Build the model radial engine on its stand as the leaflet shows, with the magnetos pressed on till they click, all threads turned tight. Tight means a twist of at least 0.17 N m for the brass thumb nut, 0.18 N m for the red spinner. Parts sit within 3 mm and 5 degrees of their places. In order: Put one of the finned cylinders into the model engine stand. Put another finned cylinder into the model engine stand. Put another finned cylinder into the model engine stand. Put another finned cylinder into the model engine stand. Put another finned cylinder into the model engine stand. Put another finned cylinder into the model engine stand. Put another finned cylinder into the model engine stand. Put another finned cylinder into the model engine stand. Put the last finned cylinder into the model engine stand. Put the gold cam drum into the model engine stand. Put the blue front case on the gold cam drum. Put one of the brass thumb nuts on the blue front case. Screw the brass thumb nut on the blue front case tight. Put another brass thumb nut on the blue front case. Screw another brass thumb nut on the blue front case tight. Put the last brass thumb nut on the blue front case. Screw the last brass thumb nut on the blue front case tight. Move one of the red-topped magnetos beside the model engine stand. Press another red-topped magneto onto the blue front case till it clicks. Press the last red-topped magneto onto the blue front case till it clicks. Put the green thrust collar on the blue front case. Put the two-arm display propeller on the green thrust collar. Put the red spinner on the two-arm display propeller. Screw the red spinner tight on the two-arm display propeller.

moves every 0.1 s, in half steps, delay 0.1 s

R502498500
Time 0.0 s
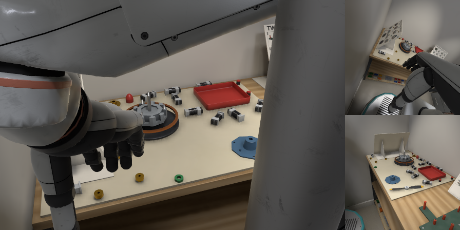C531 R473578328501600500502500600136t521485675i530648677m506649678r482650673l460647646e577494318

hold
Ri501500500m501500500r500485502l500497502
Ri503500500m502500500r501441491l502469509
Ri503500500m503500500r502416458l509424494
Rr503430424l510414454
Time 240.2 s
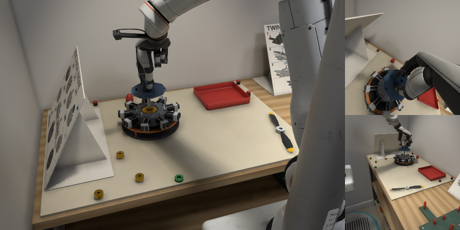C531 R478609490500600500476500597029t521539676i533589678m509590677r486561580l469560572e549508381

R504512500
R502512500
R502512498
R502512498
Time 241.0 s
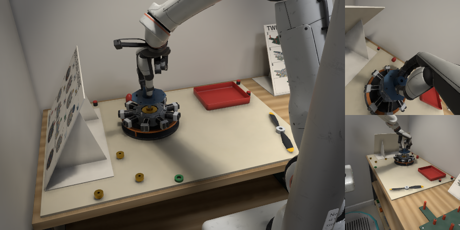C531 R477615490500600501476499597029t521539676i533589678m509590677r486561580l469560572e547509383

R502522498
R502520498
R502518498m499491497
R502512498
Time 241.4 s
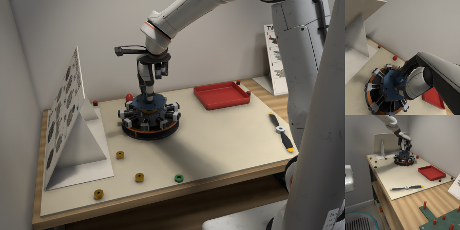C531 R478621490500600501476499597029t521539676i533589678m509590677r486561580l469560572e546510384

R502506498
hold
hold
R502500498500500498500
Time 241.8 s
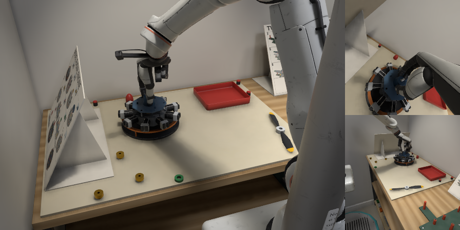C531 R478623490500600501476499597029t521539676i533590678m508590678r486561580l469560572e546510385

R502502498502500496500
R502504500
R502506498
R502508498
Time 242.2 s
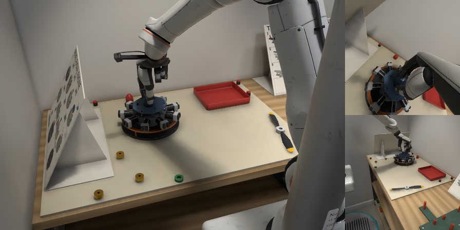C531 R478624490501600502476498597029t521539676i533590678m508590678r486561580l469560572e545510385

R504510498
R504510498
R502510498
R502508500
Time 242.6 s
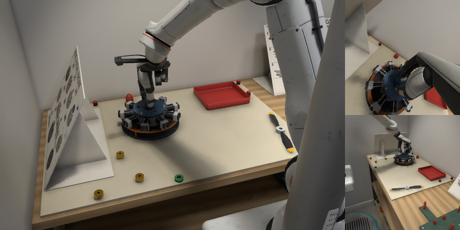C531 R478626490501600502476499597029t522539676i533590678m508590678r486561580l469560572e544511386

R502504500
R502500498t502523493i498485495
hold
hold
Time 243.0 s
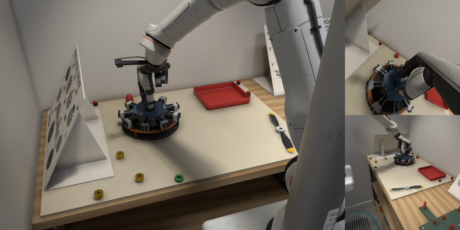C531 R478628490501600502476499597029t521539676i533590678m508590678r486561580l469560572e544511387

Rt501512497i499492498m500495498
Rt501500500i499500500m500499500
Rt500499500i500501500m500501500
Rt500499500i500502500m500502500
Rt500499500i500502500m500502500
Rt500498500i500503500m500503500
Rt501495500i500507500m500506500r500497504l501497503
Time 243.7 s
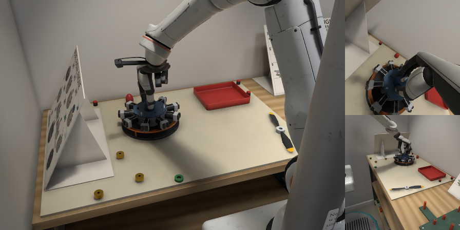C531 R478628490501600502476498597035t521537676i533593678m508593678r486561580l469560572e544511387

Ri500505500r500496505l500498504
Rt500499500r500498509l501497508
Rt500502500r500499506l501499505
R502486498
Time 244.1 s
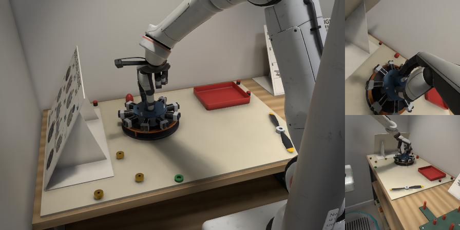C531 R478628490501600502476498597044t521533676i533598678m508598678r486558587l469556579e544511387

R502466498r500500503l501500502
R502444498r500500503l500500502
R502428500r500500503l500500502
R497430480498496500500r500500503l500500503
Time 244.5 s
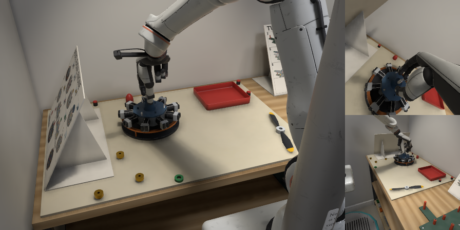C531 R478620490501600502476498597042t522535676i533598678m508598678r486557591l469556582e546510384

R487444445498492498500
R478472415500490494500
R471498399500488494500l501499501
R469518392498488494500
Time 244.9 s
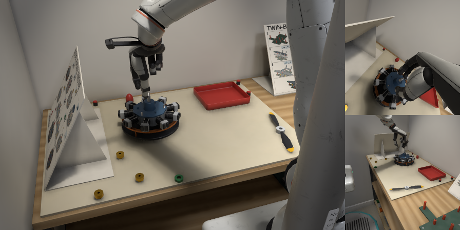C531 R474610477503600503470499595042t522535676i533598678m508599678r486557594l469556584e550506376

R469524390498488494500
R473530397498488494500
R474540405498488494500
R478550421498490496500
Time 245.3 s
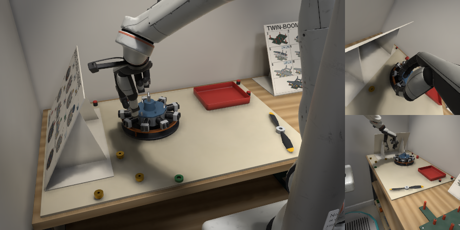C531 R468616455508600504462500592042t522535676i533598678m508599678r486557594l470555585e552503367

R483556437498492498500
R490558457
R495554474498498500500
R501542488498498500500
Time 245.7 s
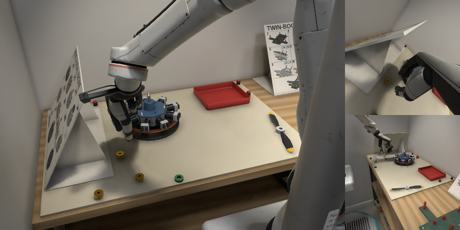C531 R464628443510599504457500591042t522535676i533598678m508599678r486557594l470555585e549504366

R502532494
R502520498
hold
hold
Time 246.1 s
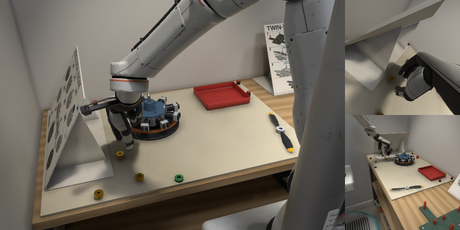C531 R464634442510599504457501590042t522535676i533598678m508599678r486557594l470555585e546505368

hold
R488508499t500504501i500496500m500496500
R476518499t500507499i500496499m500496499r500500499l500500499
R476528499t500501500i500498500m501498500r500499500l500501500
R482532501t500505499i500497499m500498499r500500499
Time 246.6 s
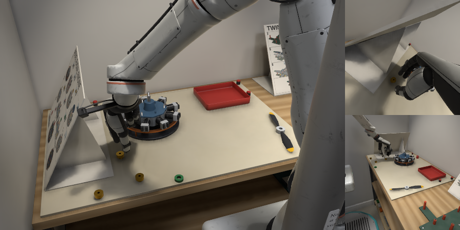C531 R461636441510599504457501590036t522538677i533595678m508596678r486557594l470555585e543506370

R492534500t501513497i499493499m500494498r500501497l501501497
R498530500t500501500i500499500m500499500r500501500l501500500
R502522500t499495501i500502501r500500501
R502514498i501504501l500499502
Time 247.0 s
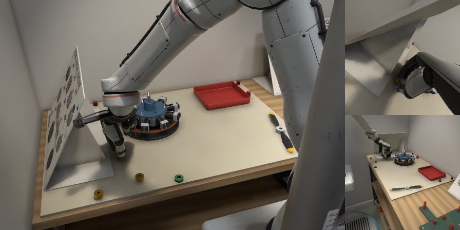C531 R458644442510599504457501590022t522547675i533590677m509591676r486558592l470556583e537509373

R502506498
hold
hold
Rt500503500i500497500m500498500
Rt500505500i500495500m500496500
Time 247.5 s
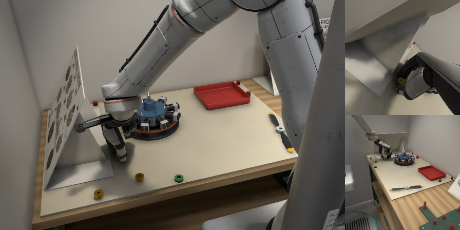C531 R458646442510599504457501590034t521539676i534594678m509594678r486557593l470555585e536510373

Ri500495500m500496500
Rt500504500i500494500m500496500
Rt500503500i500495500m500496500
Rt500503500i500494500m500496500
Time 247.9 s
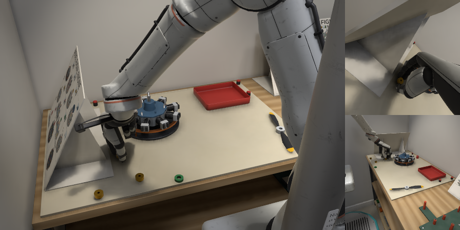C531 R458646442510599504457501590024t521544676i534588678m509590678r486557593l470555585e536510373

Rt500504500i500494500m500496500
Rt500504500i500494500m500495500
Rt500499500i500499499m500499500
Rt501508497i499496498m500497498r500500499l500500499
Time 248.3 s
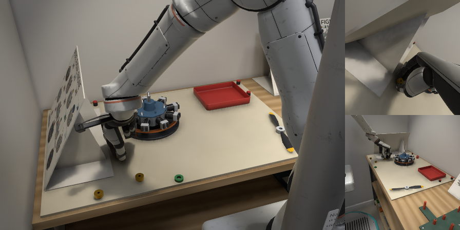C531 R458646442510599504457501590016t521546677i534582679m509585678r486557593l470555585e536510373

Rt502517495i498493497m500494497r500500496l501500496
Rt503524493i498489497m499491496
R502494500t502521493i498489496r500500496l501501496
R502474500500498500500i497487496m499490496r500500496l501501496
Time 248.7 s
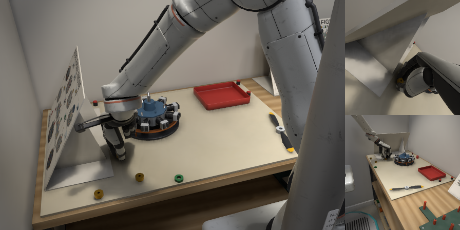C531 R458646442510599504457501590013t521549676i534582678m509585677r486557590l470555581e536510373

R504454502500494500500r500500496
R509448514500482500500t503520494r500501496l500501497
R513456525500468500500r500501496l500501497
R515470527500464500500
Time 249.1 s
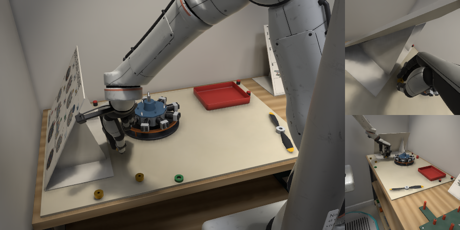C531 R459638443510599505451501587013t521549676i534581679m508584677r486557585l470557577e541507371

R515482525500466500500r499501496l500501497
R513486523500472502500
R511488519500478502500
R509490514500480500500r500502499l500501499
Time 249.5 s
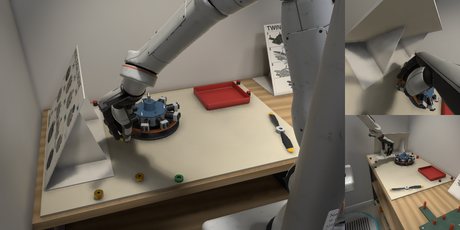C531 R461634449508599506430501572013t521549676i534581679m508584677r486558581l469558574e546506372

R507490514500482500500
R507492512500484500500
R508492510500484500500r499502499
R508492510500484500500
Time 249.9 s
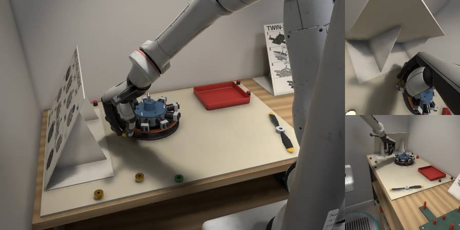C531 R462632452508599507421502562013t521549676i534581679m508584677r486560580l469559573e548506374

R509490512500484502500
R509490514500482502500
R509490514500478500500
R511488519498472500500
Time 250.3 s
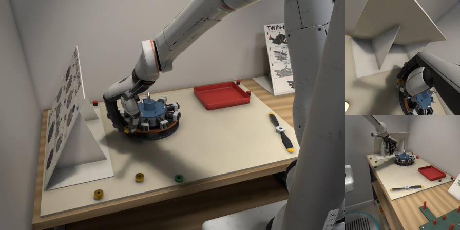C531 R463630455506599508414501551013t521549676i534581679m508584677r485561580l469559573e549506375

R513484525500468500500
R515480531500460502500
R516478535500452502500
R520478541500448500500
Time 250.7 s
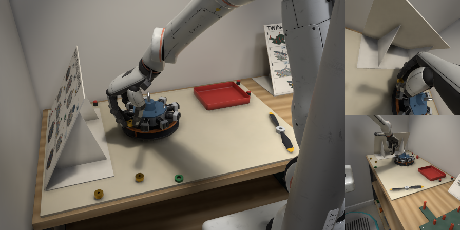C531 R465627460504600509404501528013t521549676i534581679m508584677r485561580l469559573e549507380

R522478541498448500500
R522478543498446500500
R522478541498448500500
R520480537498452498500
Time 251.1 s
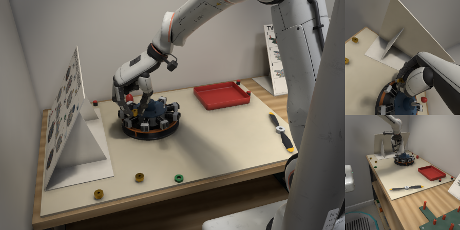C531 R468622469498600510401500488013t521549676i534581679m508584677r485561580l469559573e548512391

R519486531498458498500
R515498525500468498500
R513512521500474500500
R509522512498484500500
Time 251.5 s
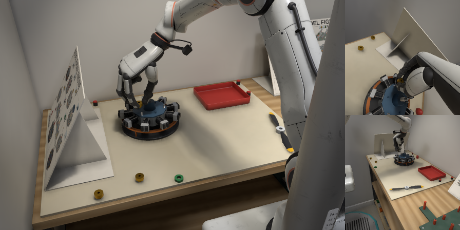C531 R471620476495600509410499457013t521549676i534581679m508584677r485561580l469559573e545520403

R506526504
R502516498500498498500
hold
hold
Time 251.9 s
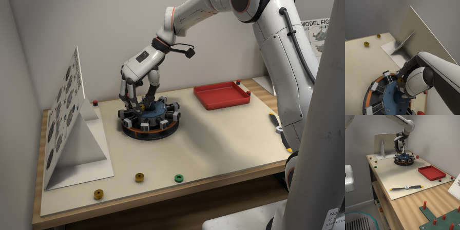C531 R472625478495600507413499450013t521549676i534581679m508584677r485561580l469559573e544524407

hold
hold
R502500500
R502504500
R502506498
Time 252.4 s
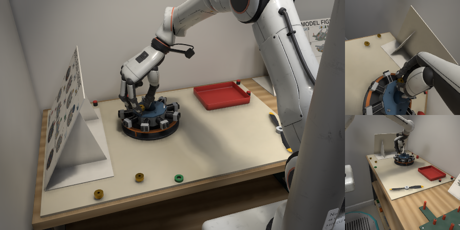C531 R472625478495600508413500450013t521549676i534581679m508584677r485561580l469559573e544524407

R502508498
R502506498
R502510498
R502512498
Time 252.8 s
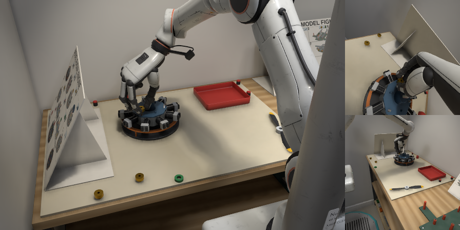C531 R472626478495600508413499450013t521549676i534581678m508584677r485561580l469559573e543524407

R502512498
R502514498500502500500
R502512498500516500500
R502512498500530498500
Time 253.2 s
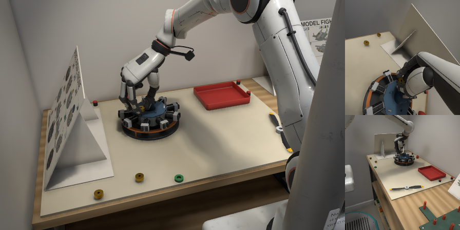C531 R472626478495600508412499452012t520549676i534581678m508584677r485561580l469559573e544524407

R502512496500536498500
R502512496500534500500
R504512496500522500500
hold
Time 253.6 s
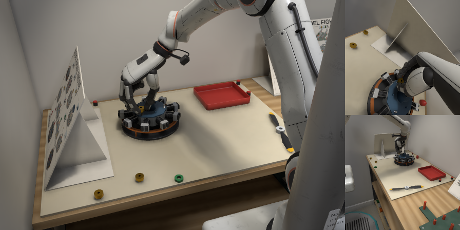C531 R472626478497600508403500475012t520549676i534580678m508584677r485561580l469559573e546519402

hold
R504508498
R504504498
R504498498
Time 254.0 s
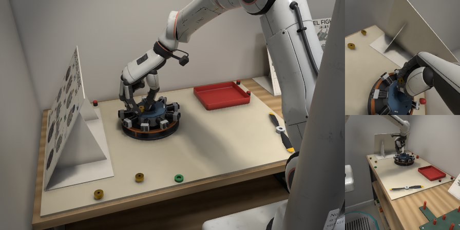C531 R472626478498600509403500476012t520549676i534580678m508584677r485561580l469559573e546518401

R504494498
R502492498
R502488498i497487495m500492497
R502490498
